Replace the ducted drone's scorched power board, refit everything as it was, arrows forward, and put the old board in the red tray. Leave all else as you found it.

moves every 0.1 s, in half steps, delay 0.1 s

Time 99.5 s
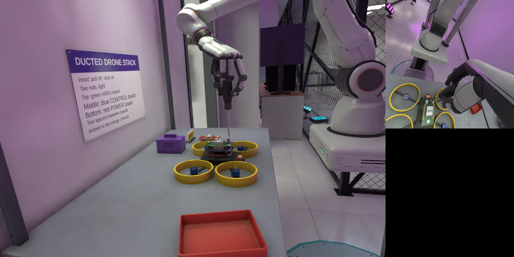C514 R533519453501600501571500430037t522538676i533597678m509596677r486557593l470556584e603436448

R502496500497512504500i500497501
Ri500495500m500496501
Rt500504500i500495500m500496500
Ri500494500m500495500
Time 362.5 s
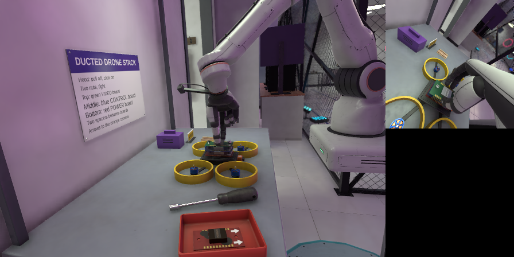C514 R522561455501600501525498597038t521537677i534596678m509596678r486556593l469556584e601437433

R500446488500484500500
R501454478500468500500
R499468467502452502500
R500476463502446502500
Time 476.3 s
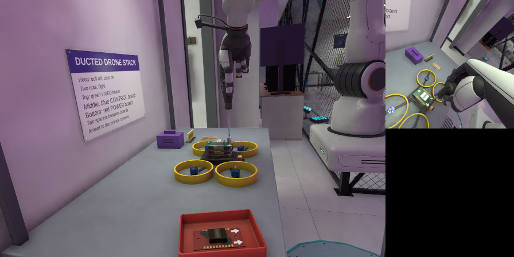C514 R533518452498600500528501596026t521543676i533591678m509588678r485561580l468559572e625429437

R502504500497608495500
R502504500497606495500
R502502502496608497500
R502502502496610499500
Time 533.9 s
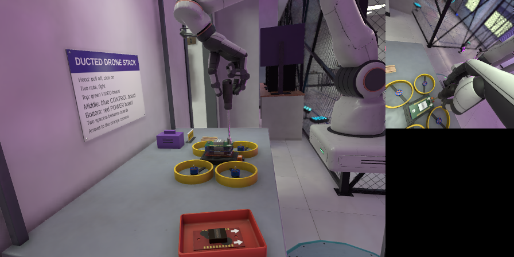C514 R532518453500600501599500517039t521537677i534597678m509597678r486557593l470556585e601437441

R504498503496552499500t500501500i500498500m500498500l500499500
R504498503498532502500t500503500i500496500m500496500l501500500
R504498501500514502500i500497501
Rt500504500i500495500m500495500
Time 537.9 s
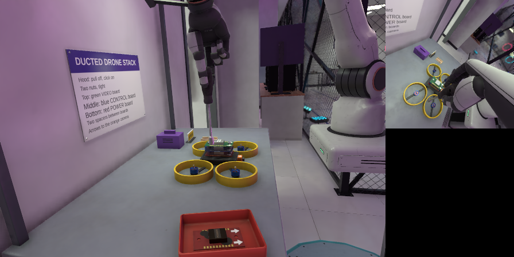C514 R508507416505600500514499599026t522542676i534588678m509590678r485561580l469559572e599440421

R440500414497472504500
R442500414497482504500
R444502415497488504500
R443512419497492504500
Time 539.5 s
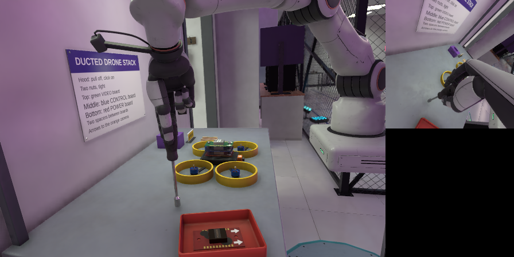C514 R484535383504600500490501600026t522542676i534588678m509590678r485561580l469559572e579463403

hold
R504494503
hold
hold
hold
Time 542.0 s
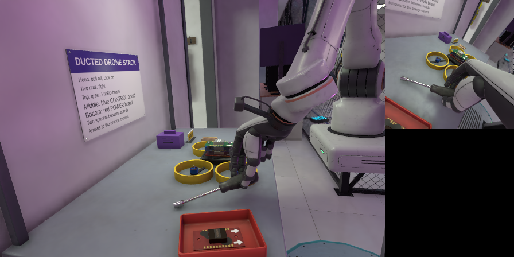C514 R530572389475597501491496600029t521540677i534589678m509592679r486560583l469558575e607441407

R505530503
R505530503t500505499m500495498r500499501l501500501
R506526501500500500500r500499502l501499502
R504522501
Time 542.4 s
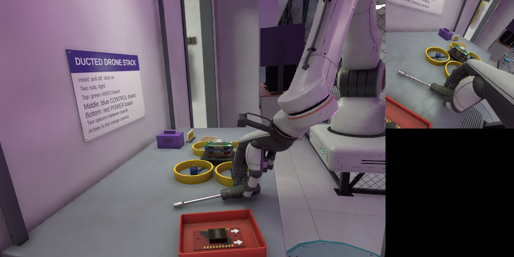C514 R531580389476597501491496600030t521540677i534589678m509592679r486559584l470558576e604444403

R504512503
hold
Ri500497499
Rt499505499
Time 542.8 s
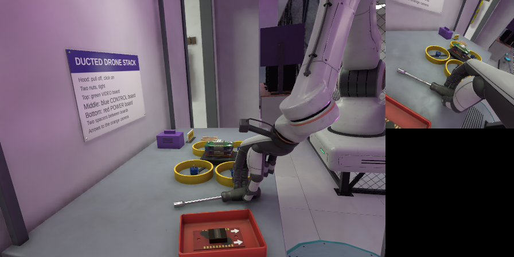C514 R531581389475597501491496600029t522540676i534590678m509592679r486559585l470557577e603444403

Rt499504499i500498499m500496498
Rt500501500i500499500m500499500
Rt500499500i500501500m500501500
Ri499502500m500501500
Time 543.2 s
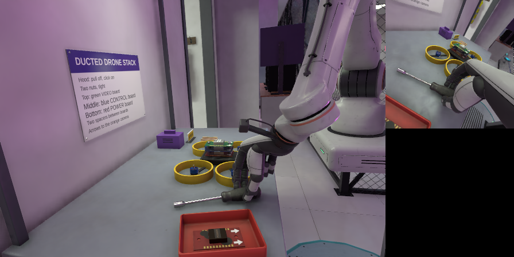C514 R531581389475597501491496600030t522540676i534590678m510593679r486559585l470557577e603444403

Rt500498500i499502500m500501500
Rt500497500i500502500m500502500
Rt500494500i500507500m500506499r500500501l500500501
Rt500493500i500508500m500507499r500500503l500498503
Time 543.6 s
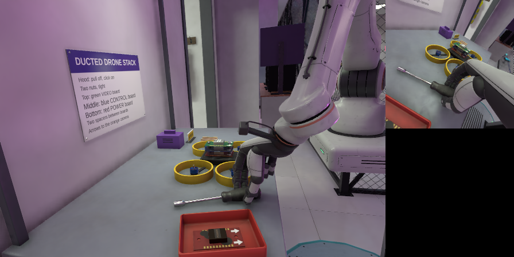C514 R531582389476597501491496599036t522537677i534594678m510595679r486559585l470557577e603444403

Rt499496500l500499506
Ri500502500m499502500r500500503
Rr500500503
Rr500500503l501500502
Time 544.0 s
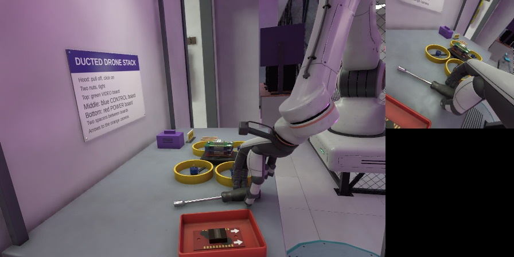C514 R531582389476597501491496599047t521532677i534601678m509599678r486559589l469556583e603444403

Rr500500503
Rm500502500r500499502
Rr500499502
R502496502
R498486502m500503501r500499501
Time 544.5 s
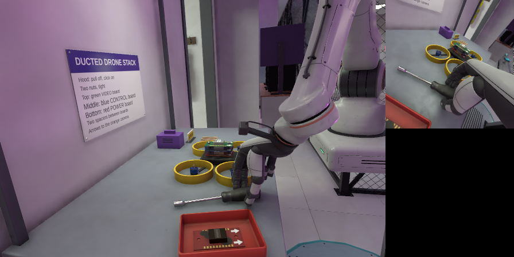C514 R531582389476597501491496599047t521532677i534601678m509599677r486558593l470556584e603444403

R496470501t500503500i500497500m500499501
R494444501t500508500i500491500m500492500
R492420500t500502500i500499500m500499500
R491402504t500506499i499497499m500497499r500500498l500500499
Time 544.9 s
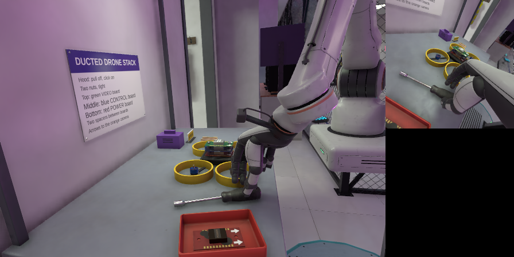C514 R530571389476597501491496599037t521537677i534595678m509596678r486557593l470556584e607440408

R491402514t500503500i500496500m500496500r500500501l500500501
R480424545500504498500i500496500m500495500r500500501
R470454577499508496500t500502500i500496500m500495500
R459478598499510494500t500501500i500499500m500499500l501500500
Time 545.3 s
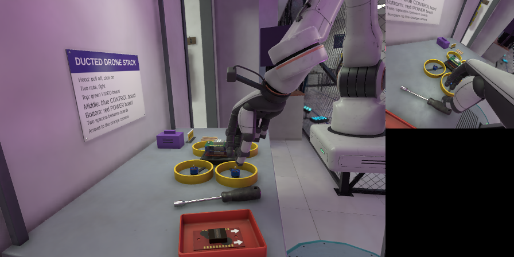C514 R526555398477597501493497600031t521540676i534592678m509592678r486557594l470555585e613435417

R458490604501510494500t500505499i500497499m500497499r500500498l501500498
R458496602501508496500t500499500i500501500m501500500r499500500l501500500
R460496606501510496500t500503499i500498499m500498499r500500499l500500499
R460496606501510496500t500499501i500500501m500500501r500500501l500500501
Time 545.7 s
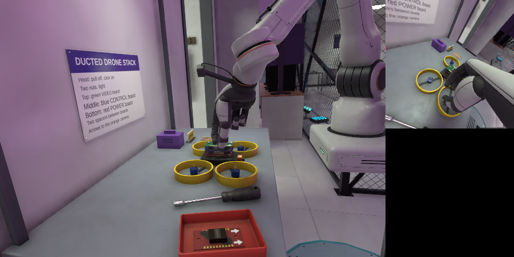C514 R517553420483598501500499600027t521542676i534591677m509590677r486557593l470555584e610434424

R458496604503510496500t500502500m499499500
R458496602503510496500t500506499i500498500m500497499r500501497l500501497
R460496604503510496500t500501500i500500499m500501500r500500501l501500500
R460496604501510496500t500499501i500501500m500501501r500500501l500500501
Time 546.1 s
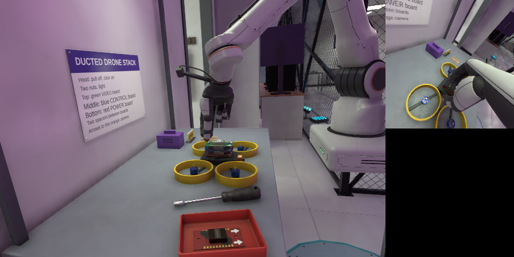C514 R508553442487599502507499600021t522546676i534589677m509588677r486557592l470556583e604436430

R460496606501510496500m500502501
R460498604503508496500
R460498604503508496500
R460496604501510496500i500499500
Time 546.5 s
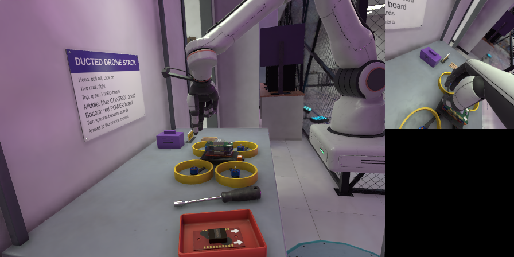C514 R500552465491600503514499599026t521543677i534591678m509590678r486557594l469556585e596439436

R460496602501510496500
R460496602503510496500
R460498602503510495500
R460498602501508496500
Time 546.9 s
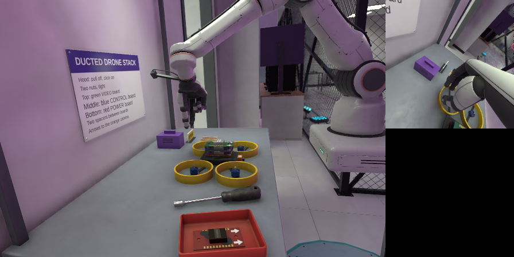C514 R491551487497600503521498598026t521543677i534590678m509590678r486557594l469556585e585447444

R461498600501508496500
R464496597503508496500
R466498587503508496500
R474498564502506498500
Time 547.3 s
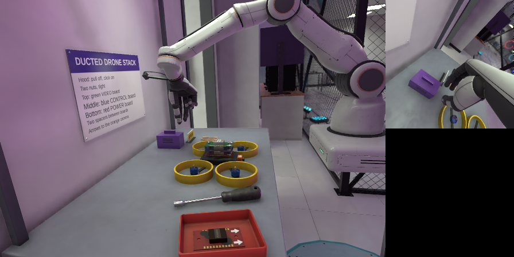C514 R483551508501600503527497596026t521543677i534590678m509590678r486557594l469556585e575457453

R486498538
R495498515
hold
hold
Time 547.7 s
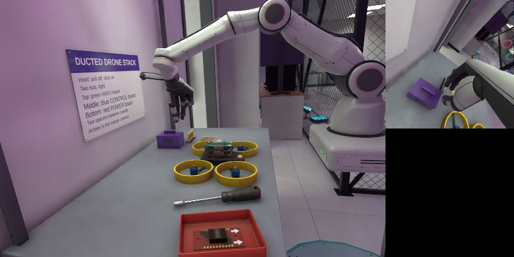C514 R481551513501600503528497596026t521543677i534590678m509590678r486557594l469556585e573461455

hold
R502498500
hold
hold
R502498498
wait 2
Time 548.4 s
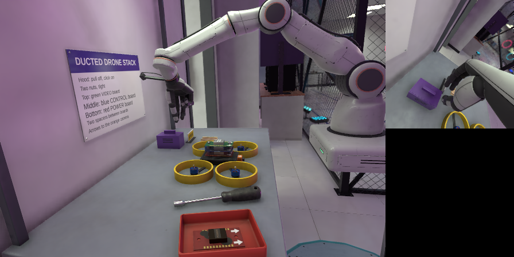C514 R481551513501600504528496596026t521543677i534590678m509590678r486557594l469556585e573460455

hold
R489506502500502500500
R476516507
R456530513
R447540518500502500500
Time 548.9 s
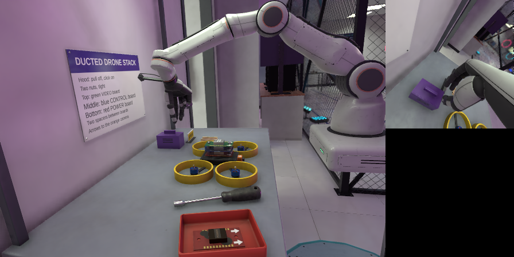C514 R477553514501600504529496596026t521543677i534590678m509590678r486557594l469556585e568468456

R458550514
R478552508
R493538503
R500526500
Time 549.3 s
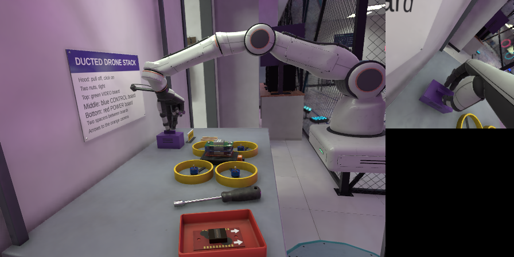C514 R469564516502600503530496595026t521543677i534590678m509590678r486557594l469556585e561480458

R502510500500500502500
hold
Rt500499500
Rt500503500i500497500m500497500
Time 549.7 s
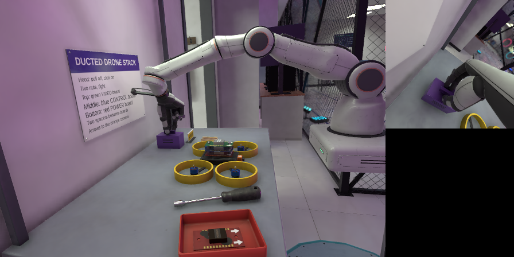C514 R469566516501600503530497595026t521543677i534590678m509590678r486557594l469556585e561480458

Rt500506500i500495500m500495500
Ri500495500m500495500
Rt500506500i500495500m500495500
R504500501t500506500i500494500m500495500
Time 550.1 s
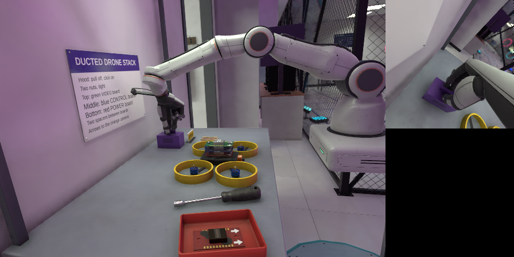C514 R469566516501600503530497595017t521548677i534585678m509586678r486557594l469556585e561480458

Rt500506500i500500499m500499500
Rt500506499
Ri499496499m500497499
Rt501510496i499490498m500492497r500500497l501500497
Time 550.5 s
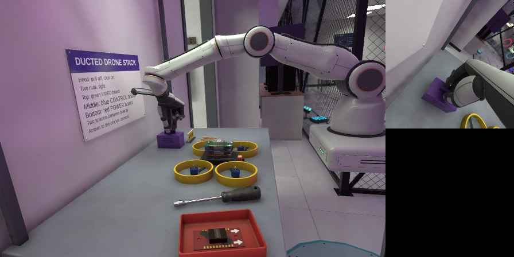C514 R469566516501600503530497595011t521553677i534585678m509585678r486557594l469556585e561480458

Rt502516494i498487497m499488495r500500496l501501496
Rt502520492i498488496r500500496
Rt502520493i498490497r500500496l501501496
Rr500500496
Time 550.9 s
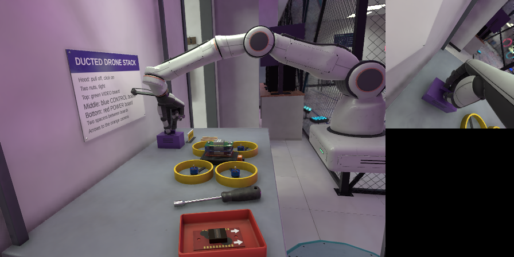C514 R469566516501600503530497595007t521553676i534581678m509581678r486557590l470557581e561480458

Rr500500496l501501497
Rr500501496l500501497
hold
R502490498r500501496l500501497
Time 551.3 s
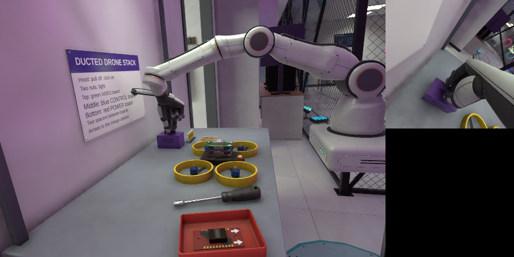C514 R469566516501600503530496595007t521553676i534581678m509581678r486557586l470558577e561480458

R502478498
R502454500r499501497l500501497
R502434502
R504416501r499502498l500501498
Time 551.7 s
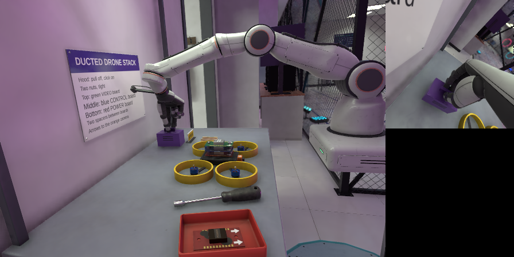C514 R469560516501600504530496595007t521553676i534581678m509581678r486559581l469559574e562477457

R507408495
R525414477
R546432456r500502499
R562462439
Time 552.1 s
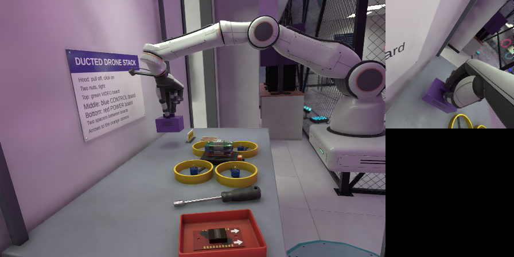C514 R472542513501600503530497595007t521553676i534581678m509581678r486560580l469560572e569466454

R572486431
R576500428
R579500427
R577498424498498498500
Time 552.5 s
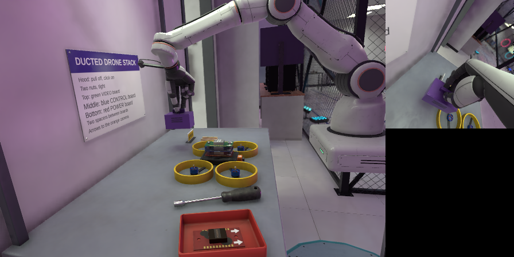C514 R487539498500600504530496595007t521553676i534581678m509581678r486561579l469560572e583449447

R579498425
R579498425
R579500425
R577500424
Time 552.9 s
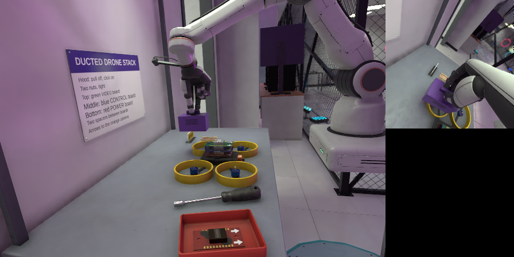C514 R504539481500600504528496596007t521553676i534581678m509581678r486561579l469560572e597439441

R579498423
R577498424
R577500426498500498500
R574500430
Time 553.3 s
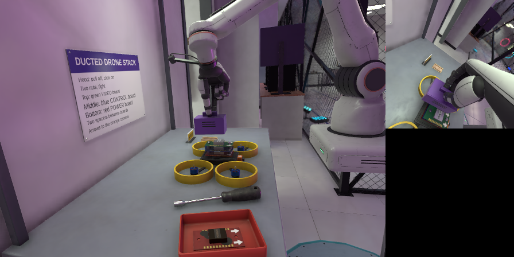C514 R520539465500600504528496596007t521553676i534581678m509581678r486561579l469560572e610433436

R566502436
R546508454
R525514477
R510512492
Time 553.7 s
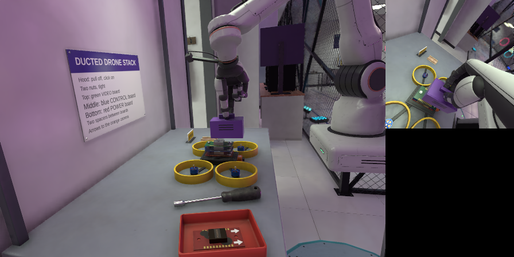C514 R532540453500600504528496596007t521553676i534581678m509581677r486561579l469560572e617431435

hold
hold
hold
R491500504
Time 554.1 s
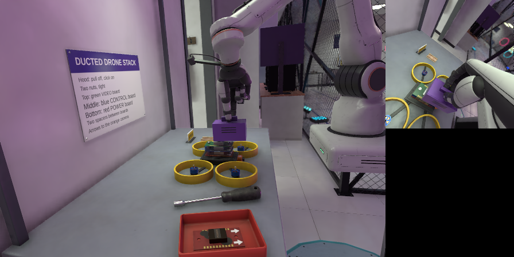C514 R532542452501600503528496596007t521553676i534581678m509581677r486561579l469560572e617431435

R480500508
R465502513
R454504517
R460508514500502500500
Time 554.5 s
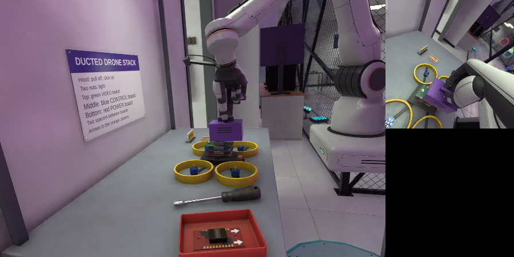C514 R528542454501600503529497596007t521553676i534581678m509581677r486561579l469560572e613432434

R476512509
R491520504
R500528502
R504534501
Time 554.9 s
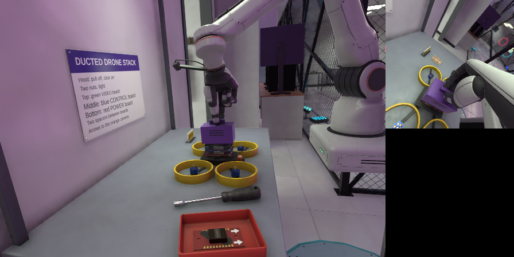C514 R522546456502600503530496595007t521553676i534581678m509581677r486561579l469560572e605435434

R504540501
R502538500
R502532500
R504522501
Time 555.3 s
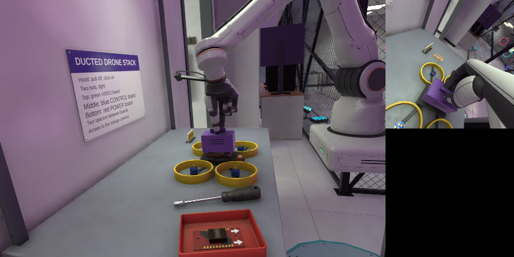C514 R522555455501600503529496596007t521553676i534581678m509581678r486561579l469560572e601437433

R504512503
R502504502
R502500500
hold
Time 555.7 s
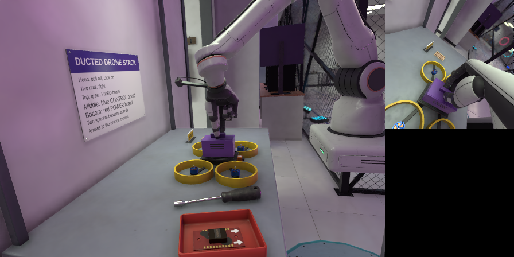C514 R522557456501600503529497596007t521553676i534581678m509581678r486561579l469560572e601437433

hold
R504502503i498489496
R504506503
R504508503
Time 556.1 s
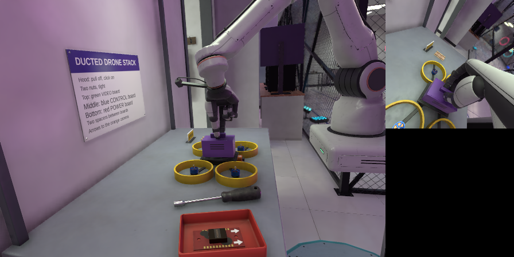C514 R522558456501600503529497596007t521553676i534581678m509581677r486561579l469560572e600437433

R502510500
R502516500
R502520502
R499520504
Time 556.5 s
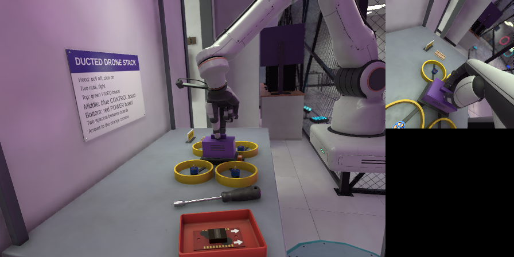C514 R522559455500600503530497595007t520553676i534580678m508581677r486561579l469560572e600437433

hold
hold
R500514502
R500506502
R500500502
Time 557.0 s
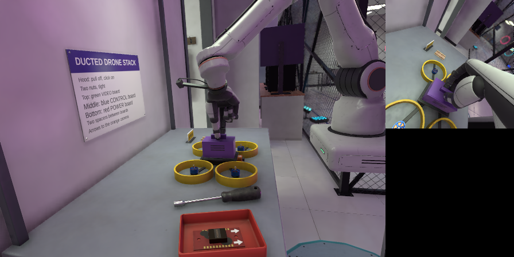C514 R522559455500600503530497595007t520553676i534580678m508581677r486561579l469560572e600437433

R500494502i498491496
hold
hold
hold
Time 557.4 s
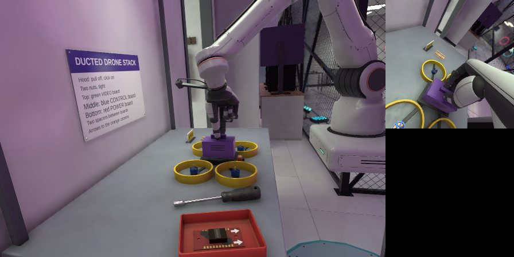C514 R522559455501600503529497596007t521553676i534581677m509581677r486561579l469560572e600437433

R500496502t501510497i499495499m500496498
R502498502t499500500i500499500m500499500
R502498502t500499500i500501500m500501500
Rt500499500i500502500m500502500
Rt500499500i500502500m500502500
Rt501498500i500503500m500503500
Rt501491500i500508500m500508500r500497504l501498504
